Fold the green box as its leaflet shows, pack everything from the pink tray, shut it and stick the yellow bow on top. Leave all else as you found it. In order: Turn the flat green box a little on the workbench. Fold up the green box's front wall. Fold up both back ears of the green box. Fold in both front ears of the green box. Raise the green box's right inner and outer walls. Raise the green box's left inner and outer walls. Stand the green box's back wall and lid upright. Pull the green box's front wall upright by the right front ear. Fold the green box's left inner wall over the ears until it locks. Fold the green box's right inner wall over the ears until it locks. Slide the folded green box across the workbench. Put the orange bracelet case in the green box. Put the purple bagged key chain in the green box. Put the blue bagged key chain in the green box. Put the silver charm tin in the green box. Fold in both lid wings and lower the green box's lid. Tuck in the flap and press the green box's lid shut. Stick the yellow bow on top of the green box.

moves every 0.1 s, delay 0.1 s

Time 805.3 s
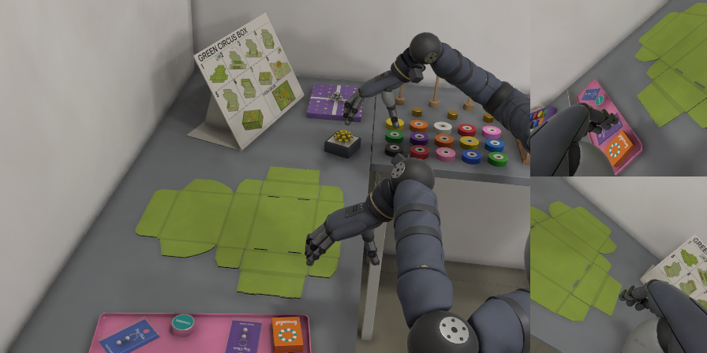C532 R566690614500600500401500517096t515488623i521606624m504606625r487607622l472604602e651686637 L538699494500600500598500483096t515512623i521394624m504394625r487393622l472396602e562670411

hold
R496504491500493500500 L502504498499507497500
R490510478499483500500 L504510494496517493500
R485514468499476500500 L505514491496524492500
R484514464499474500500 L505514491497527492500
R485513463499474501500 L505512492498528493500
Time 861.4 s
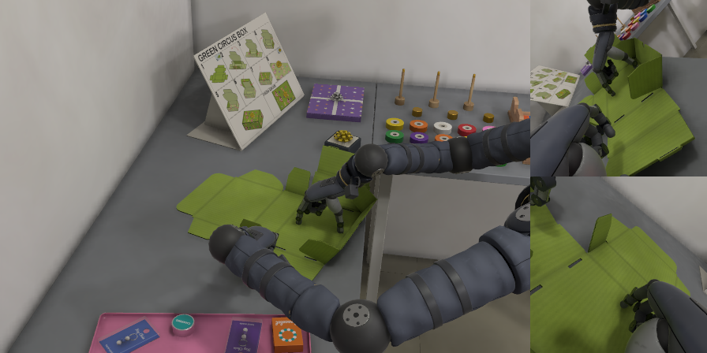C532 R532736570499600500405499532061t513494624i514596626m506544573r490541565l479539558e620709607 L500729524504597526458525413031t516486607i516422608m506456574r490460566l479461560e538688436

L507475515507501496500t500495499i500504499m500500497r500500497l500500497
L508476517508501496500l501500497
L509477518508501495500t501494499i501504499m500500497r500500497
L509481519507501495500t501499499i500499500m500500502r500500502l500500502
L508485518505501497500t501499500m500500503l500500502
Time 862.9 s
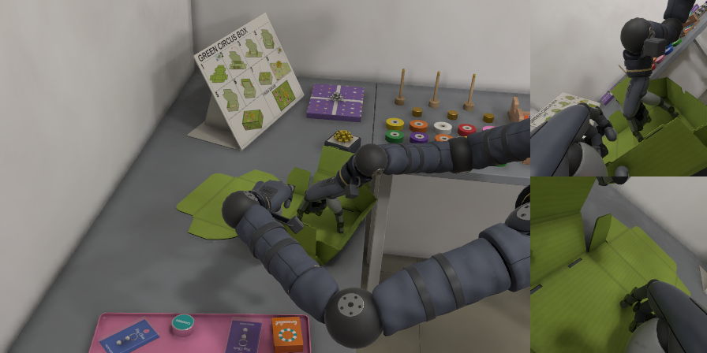C532 R532736570499600500405499532061t513494624i514596626m506544573r490541565l479539558e621709607 L510711544514590542460544420018t516476605i517431606m506456571r491460563l479461557e536687441

L514502529502501499500t500502501i499497501m500500497
L513504528503501498500t501499500i500501500m500500497r499500497l500500498
L513507527504500498500t500499500r499499498
L513512526505500497500i500503500r499499499l499499500
L512514524505500497500t500497500i500503500r500499500
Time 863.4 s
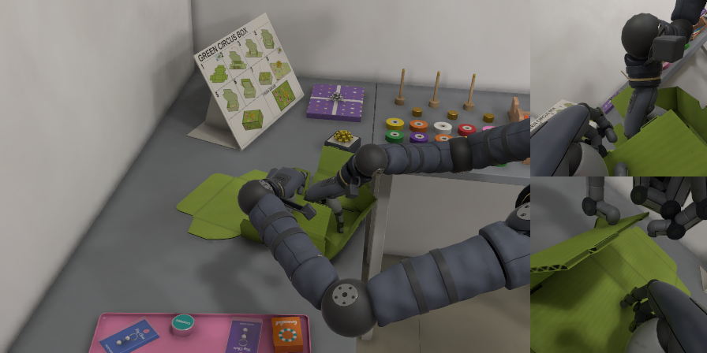C532 R532736570499600500405499532061t513494624i514596626m506544573r490541565l479539558e621709607 L519712559517586547461550423014t516473605i517432606m506456567r490459559l479460554e535691451

L506510516503500498500t501496500i500503500
L501504507502500499500t501496500i500504500r500499500
Lt501495499i500504499m500500499r500499499l501500499
Lt501495499i501504499
L497501499499500500500t500504502i499496502m500500506r500501507l501501505
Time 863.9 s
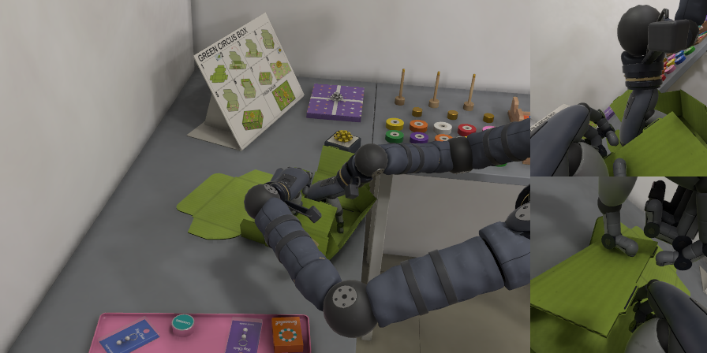C532 R532736570499600500405499532061t513494624i514596626m506544573r490541565l479539558e621709607 L521714563518584551461553425006t517468604i518438606m506456567r490458559l479460554e536694454

L491495489496500502500t500507503i499495502m500501507e495487492
L485488477493499503500t500508503m500500506r500501506l500501505
L481488470492499504500t500506502m500500503
L480493469492499504500
L480495469492499504500
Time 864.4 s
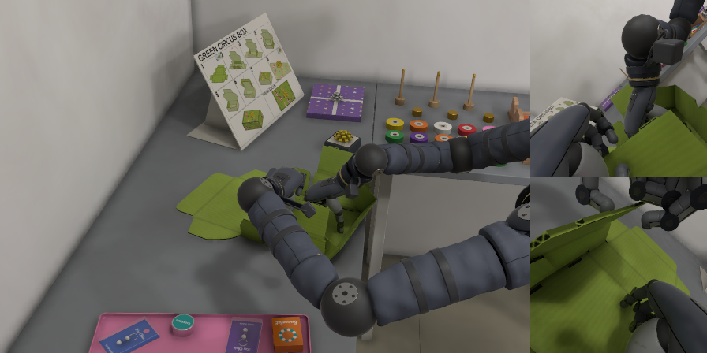C532 R532736570499600500405499532061t513494624i514596626m506544573r490541565l479539558e620709607 L516710553513590542460544420016t517475607i517433608m506457574r490460566l479461559e535688448

L478495473492499504500t500498500
L468497494491499506500t500497499e493482512
L457501516490498507500e489480539
L454506530490497508500t500498499e490481554
L458512531491497508500t500499500e495484555
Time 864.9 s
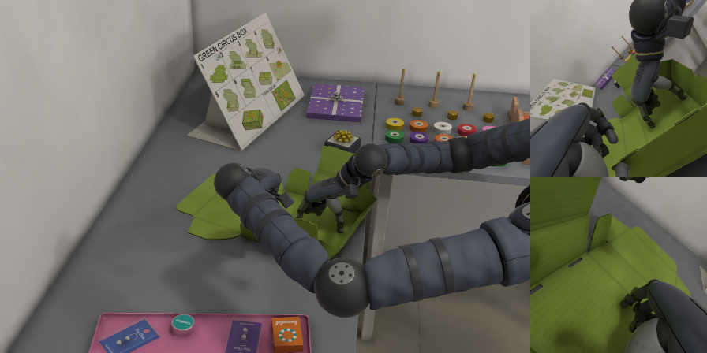C532 R532736570499600500405499532061t513494624i514596626m506544573r490541565l479539558e620709607 L497709550501596526459524412014t517474607i517433608m506457574r490460566l479461559e531678457

L471521521494498506500t500498499i501503499m500500499r500500499
L485530511497499503500t500494498i501506498m500500497r500500497l501499498
L494536505t500499500i500501500m500499500r499500500l501500500
L498535504t500497500i500502500m499500500r499500500
L500531504t500501501i499498501m500500502r500500502l500500501
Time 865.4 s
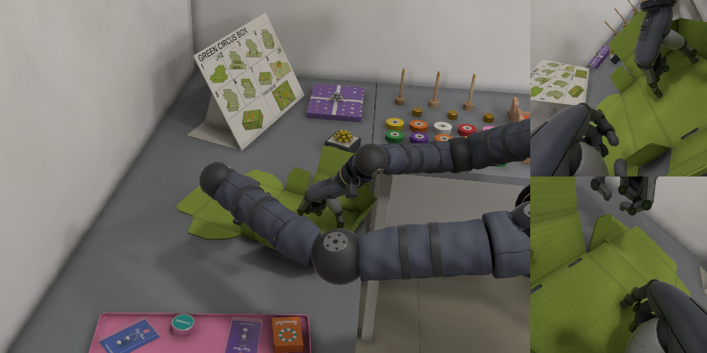C532 R532736570499600500405499532061t513494624i514596626m506544573r490541565l479539558e621709607 L489723555496598521459517410009t517470606i518436607m506456573r490460565l479461559e532680469

L501525505i500499501m500500501
L500515504
L499507502
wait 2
Lt500495500i500505500
hold
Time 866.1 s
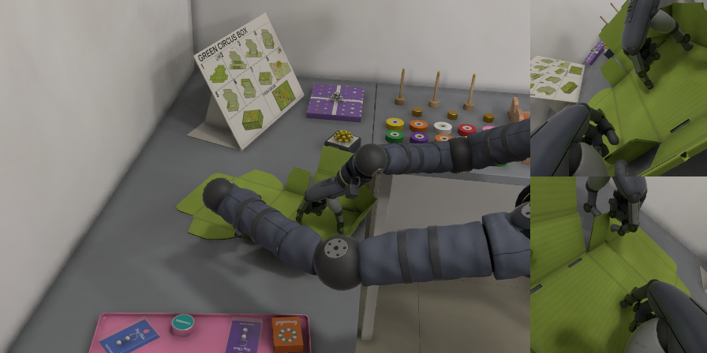C532 R532736570499600500405499532061t513494624i514596626m506544573r490541565l479539558e620709607 L490729557495598521459517410010t517471606i518435608m506456574r490460566l479461559e533684471

Li500505500
Li501505500
Li501505500
Lt500499500i501505500
Lt500498500i500505500
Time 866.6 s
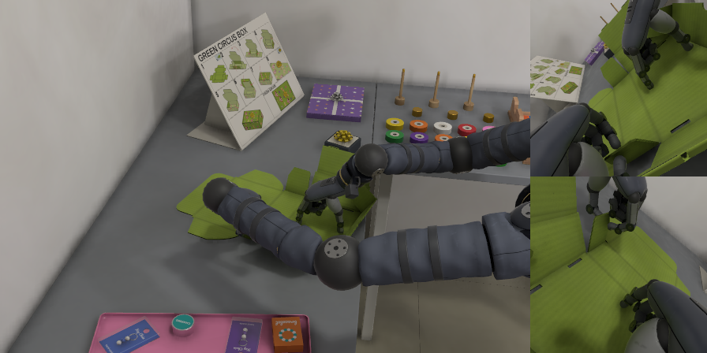C532 R532736570499600500405499532061t513494624i514596626m506544573r490541565l479539558e620709607 L490729557495598521459517410001t517466606i519443608m506456574r490460566l479461559e533684471

Lt500497500i500505500
Lt500499499i500502499
Lt501492495i502508494m500500498r500500498l500500498
Lt502483489i503514488m500500497r500500497
Lt503478485i504518485m500500497r500500497l501500497
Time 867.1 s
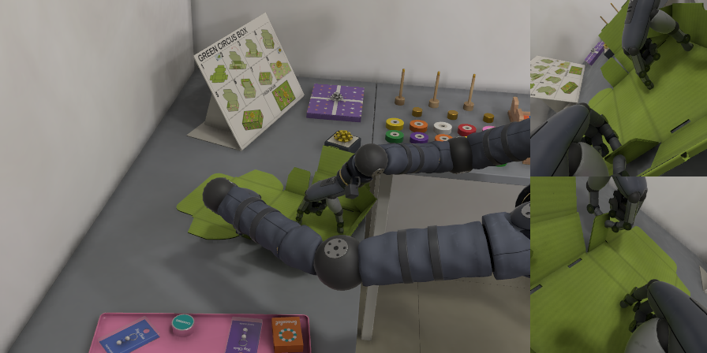C532 R532736570499600500405499532061t513494624i514596626m506544573r490541565l479539558e621709607 L490729557495598521459517410000t517464606i520448607m506456573r490460565l479461558e533684471

Lm500500497r500500497
Lt503478485i504520485m500500497r500500497l501499498
Lm500500497r500500497l500500498
Lt504478485m500500497r500500497l500500498
L502500499498499502500i505521483m500500497r500500497l500500498
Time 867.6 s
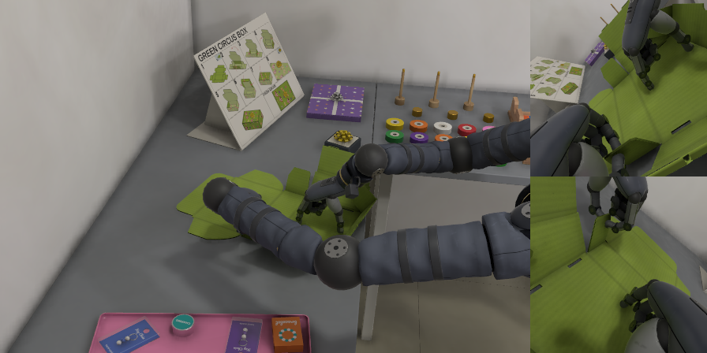C532 R532736570499600500405499532061t514494624i514596626m506544573r490541565l479539558e621709607 L490729557496598521459517410000t517462606i519448607m506456569r490460561l479460555e533684471

L509495497495499506500
L515493495492500508500t504478484m500500497r500499498l500499498e495489478
L518494494491501508500e496487480
L520495494491502508500e497488483
L522498494491503509500m500499498r500499498l500499499e498489484
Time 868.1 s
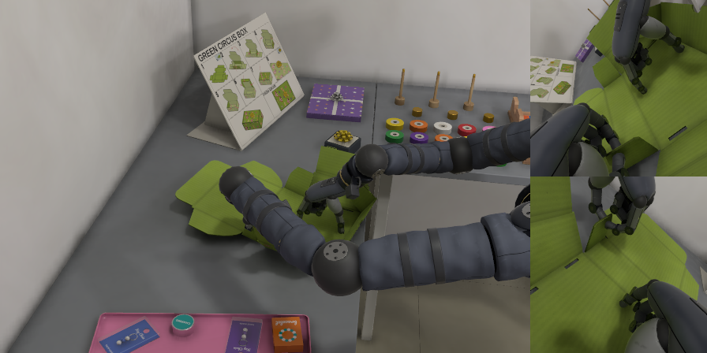C532 R532736569498600500405498531063t513492623i516596626m506544573r490541565l479539558e621710607 L496726555484598511458503410000t517462606i519448608m507456565r490459558l478459552e531679462

L522501494491504508500
L522505494492504507500
L522509494494505506500m500500499r499498499
L521513493496505504500
L519516493498505503500
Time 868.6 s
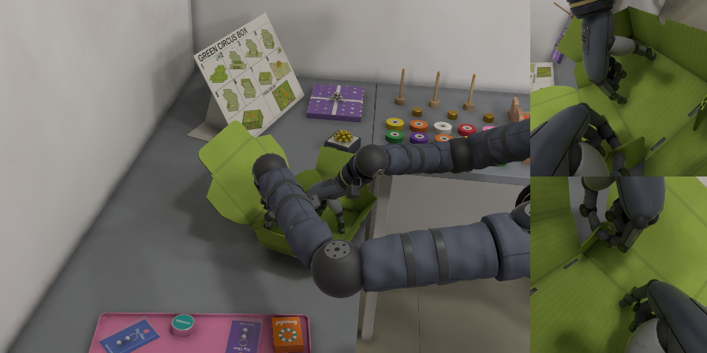C532 R532736569498600500405498531063t513492623i516596626m506544573r490541565l479539558e621710607 L506726551470595501452486413000t519462606i519448608m507455563r490458556l478458551e531676456

L517519493500503503500
L513520495
L506519497
L502518500499501500500
L500519501
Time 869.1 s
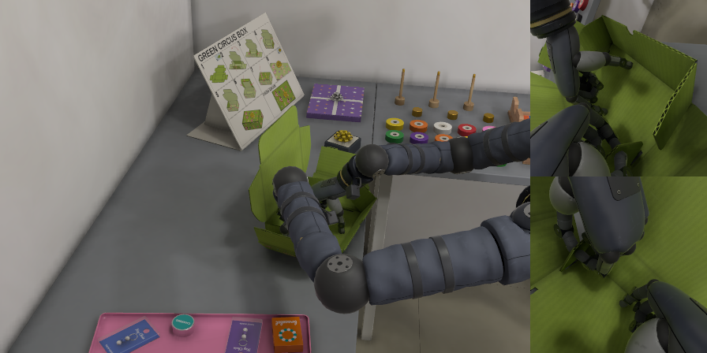C532 R532736569498600500405498531063t513493623i516597626m506544573r490541565l479539558e621709606 L513732548466594503450485414000t521462606i519448608m507455563r490457556l478458551e532679451

L498518501t499479485i505521480
Lt500478484i505521483
hold
L497513500
hold
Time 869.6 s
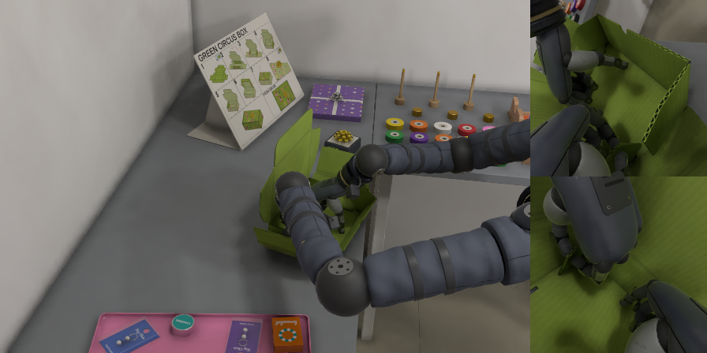C532 R532737569499600500405499532063t513493623i516598625m506544573r490541565l479539558e621709606 L513733549466594504450485414000t522463605i519449606m507455563r490457556l478458551e532680452

R500501503
R500476503
R500454504501496499500t501501501
R503448506501489498500t500499500i500501500m500500501r500500501l500500501e490472514
R506460509502484496500t500498500i500502500
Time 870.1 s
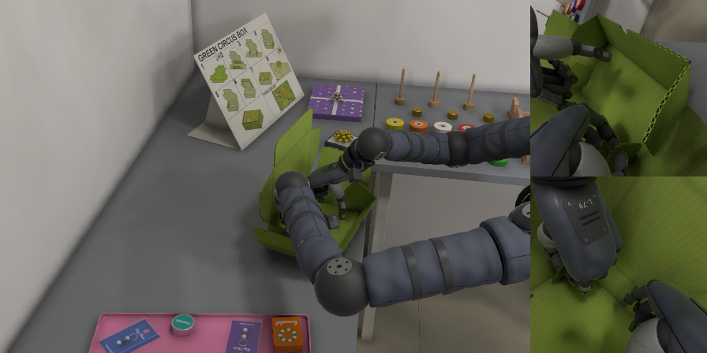C532 R534721571501600501403501525060t515496625i515598626m506544573r490540565l479539559e617703610 L513733549466594504450485415000t522463605i519449606m507455562r490457556l478458551e532680452

R507474511502481496500t500498500i500502500m500500501r500500501
R508485511502479495500t500497500i500502500m500500501
R509489512502476495500
R510490514502473494500t500498500i500502500
R511491515503472494500
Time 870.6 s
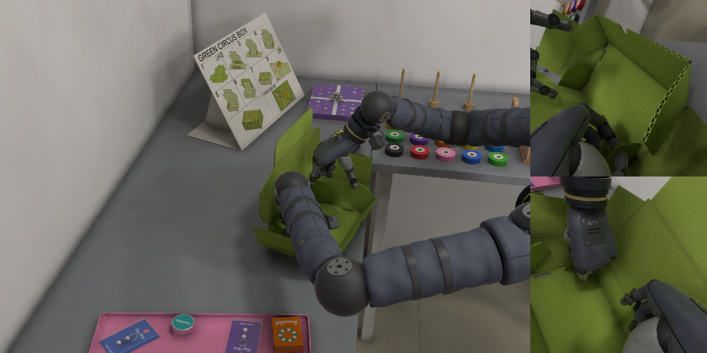C532 R539711576507600507401507489065t515492624i515601625m506544574r490541566l478539559e619696616 L513733549466594504450485415000t522463605i519449606m507455562r490457556l478458551e532680452

R511492515503471494500t500498499i500502499
R511492514503470494500i500503499
R512491515503470493500t500497499i500505498
R512491514503471493500
R512491514503471494500t500498499i500505498
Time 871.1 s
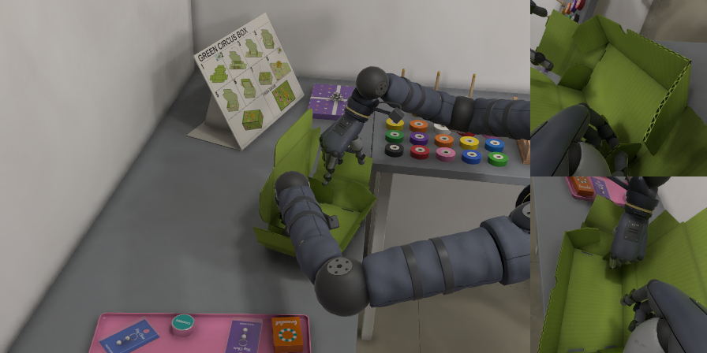C532 R547706583511598518422520441068t515489623i515601625m506544574r490541566l479539559e622689622 L513733549466594503450485415000t522463605i519449606m507455562r490457556l478458551e532680452

R512492515503470494500t500499500
R509494512502477495500
R503498506501489497500
hold
hold
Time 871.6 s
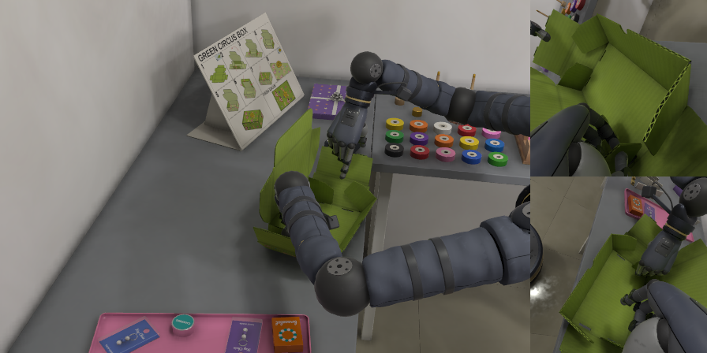C532 R552702589510596526450527418070t515488623i515601625m506544574r490541566l479539559e621684623 L513733549466594504450485415000t522463605i519449606m507455562r490457556l478458551e532680452

hold
hold
R497502501
hold
R497502501
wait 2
Rt501500500
Rt518509502i501511496m500500505r500500502
Rt548539497i504522490m499511532r500498515l500499506
Rt559569479i509534479m497554551r496523547l496508530
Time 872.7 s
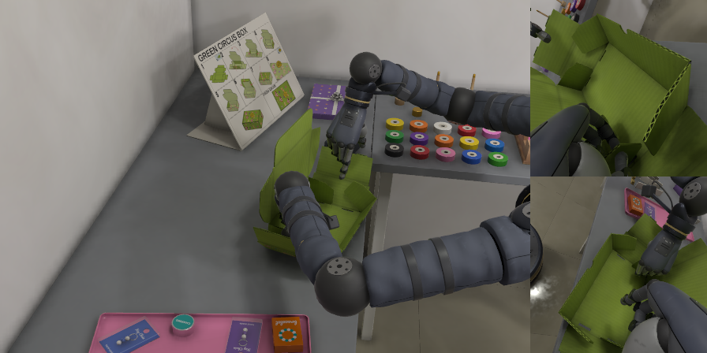C532 R551702589510596526450527418068t524492624i516606624m506543577r490540567l479539559e621684623 L513733549466594503450485415000t522463605i519449606m507455562r490457556l478458551e532680452

Rt539589460i509532477m498598530r493574548l487542544
Rt498583453i508523480m499599496r492604514l480577524
Rt479554468l481572500
Rt484521488i502504496m501516488r500534484l494541486
Rt492505499i500494504m501499500r501505497l500514489
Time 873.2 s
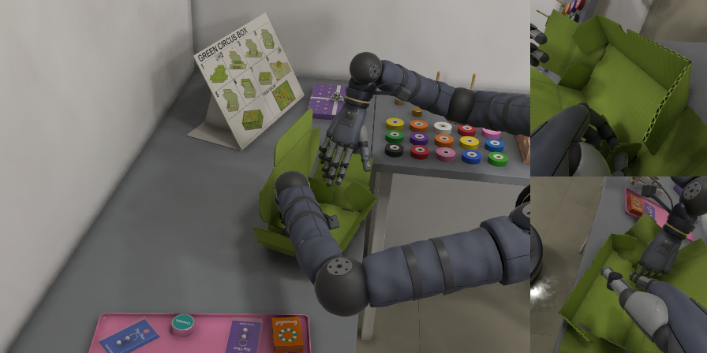C532 R552702589510596526450527418033t567596578i526639602m504649608r482634607l460606599e621684623 L513733549466594504450485415000t522463605i519449606m507455562r490457556l478458551e532680452

Rt500499502i498472513m501477513r501489508l502502497
Rt502497502i497451509m500455512r502468512l504486507
Rt502497502i497450498m500443503r503449506l507464509
Rm500456493r503452496l506461503
Rt503497501r502472493l505469495
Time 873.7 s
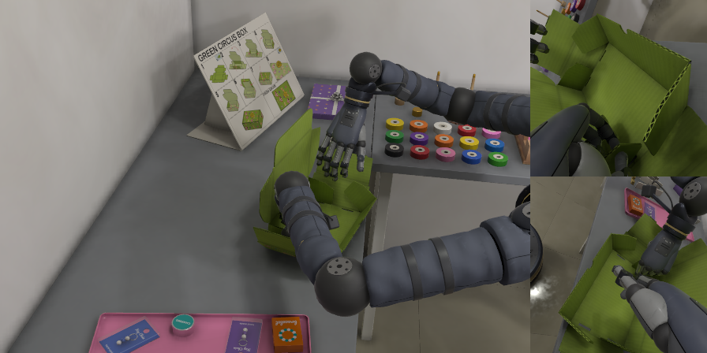C532 R551702589510596526450527418000t561599578i523593612m504606620r485608615l463603597e621684623 L513733549466594504450485415000t522463605i519449606m507455562r490457556l478458551e532680452

Ri500497497l502484495
Rm500499499r500496498
R499503503500500499500l500496498
R509508515498499494500
R519515528497497490500l500498498
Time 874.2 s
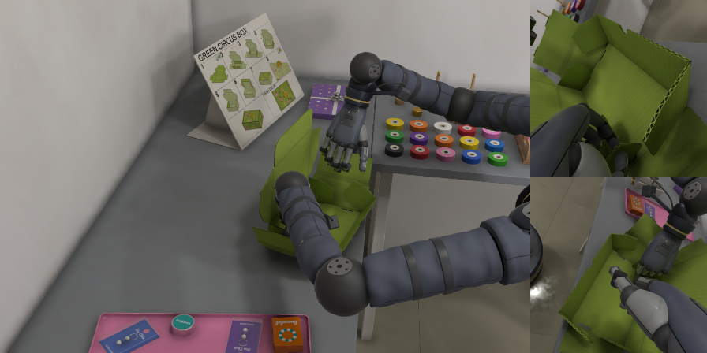C532 R552702589510596526450528418000t564596579i523581605m505584611r487579606l468570593e621684623 L513733549466594504450485415000t522463605i519449606m507455562r490457556l478458551e532680452

R521520533497497489500e520496514
R518522529497498490500e518494513
R511526519498499493500 Le500500502
R504530508
R499527503
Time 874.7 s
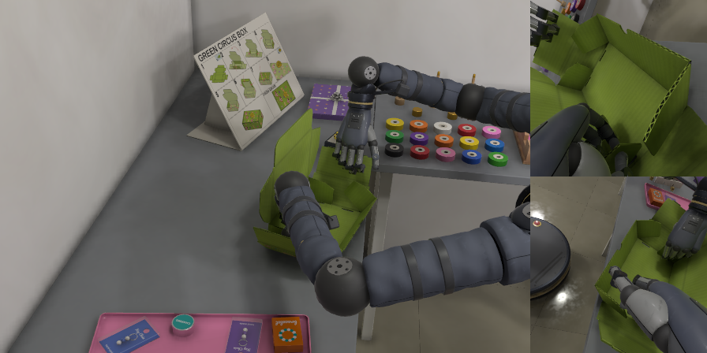C532 R562712602525594522458531415000t564596579i523581605m505584611r487578606l468568591e629684628 L513733549466594503450485415000t522463605i519449606m507455562r490457556l478458551e532680452

R496519502
R491512501
R488510500
R487510499
R487510499m501504502
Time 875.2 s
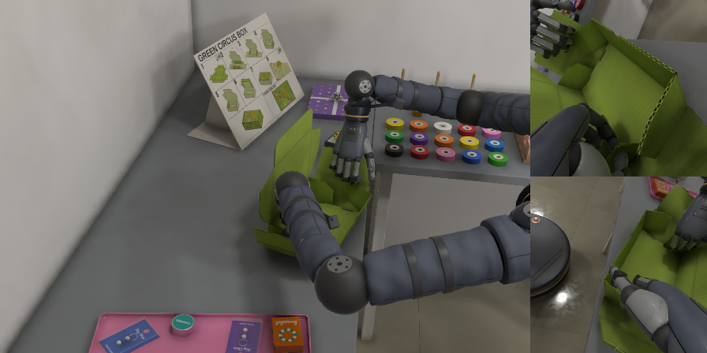C532 R559720603525595521458530415000t564596579i523581605m504581609r487578606l468568591e628687626 L513733549466594503450485415000t522463605i519449606m507455562r490457556l478458551e532679452

R487510499m501505503
R487510499m501506503
R488511498500499497500
R489512498500499496500m501505502
R491513498500500498500
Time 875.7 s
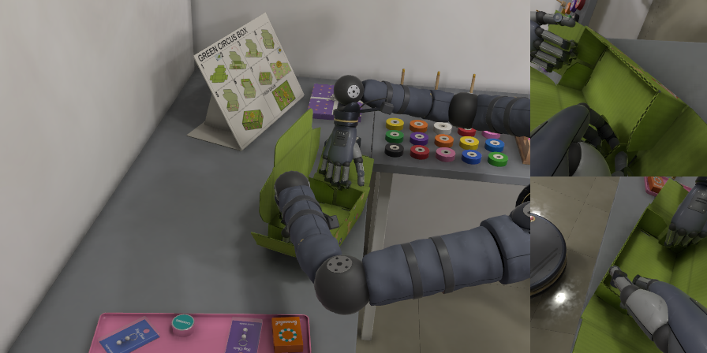C532 R553724602526594521458530414000t564596579i523581605m504584611r487578606l468568591e622687623 L513733549466594503450485415000t522463605i519449606m507455562r490457556l478458551e532679452

R494515498501500501500
R498514499m500505503
R499513500502499499500i500502502m500507503
Rm500508504r500502500
Ri501503503m500509504
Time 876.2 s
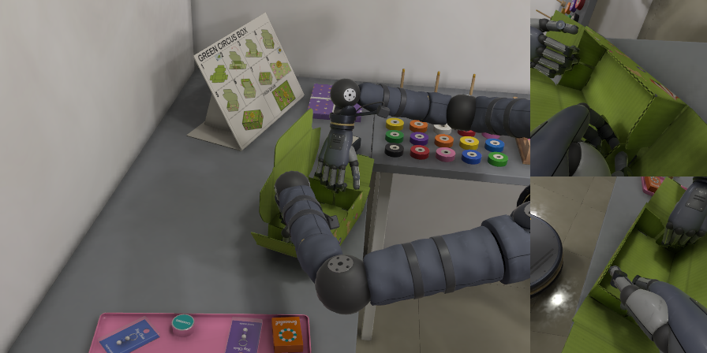C532 R551725601523595520457528414000t564596579i523579603m505581610r487577606l468568591e623688623 L513733549466594503450485415000t522463605i519449606m507455562r490457556l478458551e532679452

Rm500510504r499503500 Lt499482489i503515489
Ri501504504m499510504 L498511500t499493497i501506497
Rm499511504r499502501 L498510500t500501500i500499500
Ri500504504 L497508500t500502500i500498500
Ri500505504m499512504 L497506500t500501500i500499500
L498503500t500502500i500498500
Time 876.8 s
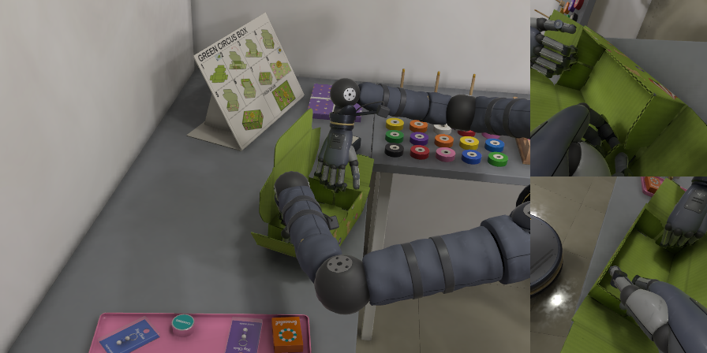C532 R551725601523595519457528414000t564596579i523579604m506582611r487579606l468568591e623688623 L513734548466594503450484415000t522465605i519447606m507454561r490457556l478458551e532679452

Rm498513503 L498498500t500504500i499496500
Ri500505503 L498478501t497514501i498484501m500502507r500502504l500501502
Rm498513503 L498455501t497509502i499492501m500501507r500501504l501503503
Rm498514503r500501501 L501443496500498497500t496509501i498488501r500502507l501502505
Ri500506503 L503445489501496495500m500500506l500501503e498475488
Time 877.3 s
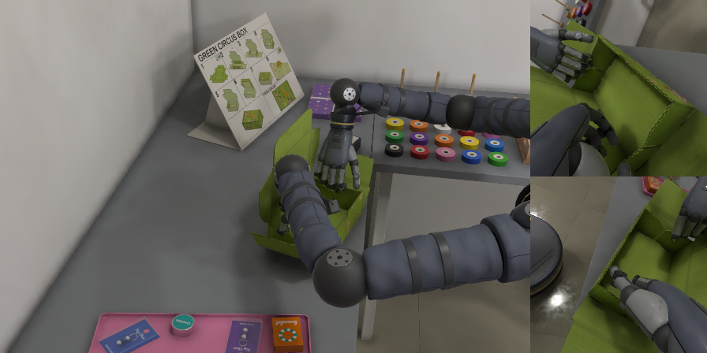C532 R551725601523595519458528414000t564596579i523580604m505582611r487579606l468568591e623688623 L514718548467594502450485414016t519476607i518436607m507456568r490459560l479461554e531673451

Rm498514502r500500501 L500455479502495494500t497511503i498486500m500501505r500500503l500500502
Ri500506504m498515502 L496467470504496493500t498505502i499495500r500500502l500500502
L488485459507497493500t498509506i498489504m500500502r500500502
L480501451509498494500t499504504i499495504
L476510446510498495500t499508509i499489512r500500502l501500502
